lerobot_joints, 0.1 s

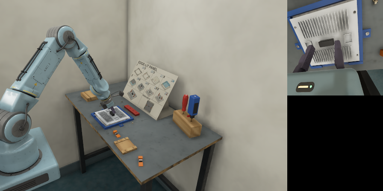R joints -31 43 -13 114 -20 1 -137, 578 166 860, 42 0 -91, -1 -100 -1, 52. Torso joints 529. Base. Camera 71 -796 1481, 55 72 -43, 81 -59 4
{"j1.pos": -30.6, "j2.pos": 43.0, "j3.pos": -13.2, "j4.pos": 113.9, "j5.pos": -20.4, "j6.pos": 0.7, "j7.pos": -136.7, "grip.pos": 73, "t1.pos": 529.4, "forward.pos": 0.0, "left.pos": 0.0, "turn_left.pos": 0.0}

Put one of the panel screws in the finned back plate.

{"j1.pos": -31.1, "j2.pos": 42.8, "j3.pos": -14.3, "j4.pos": 115.5, "j5.pos": -19.5, "j6.pos": -4.0, "j7.pos": -135.6, "grip.pos": 31, "t1.pos": 529.4, "forward.pos": 0.0, "left.pos": 0.1, "turn_left.pos": 0.0}
